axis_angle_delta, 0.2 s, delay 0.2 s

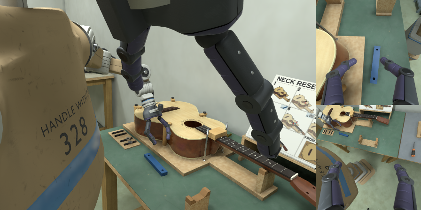R 232 -163 536, 32 46 -83, 69 -71 -13, 126, tips 0 -74 146, 0 74 147. L 294 529 120, 33 -48 -82, -82 -57 0, 58, tips 0 37 146, 0 -37 146. Base. Camera 181 -365 612, 10 93 -35, 100 -9 4

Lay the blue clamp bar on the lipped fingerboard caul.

right position: 0.0 0.0 0.0
left position: -2.9 -0.1 -5.2; rotation: 0.01 0.01 -1.00 10.5; gripper: 5.8; thumb: 0.0 0.0 0.0; index: 0.0 -0.1 0.0
base: 0.0 0.0 0.0
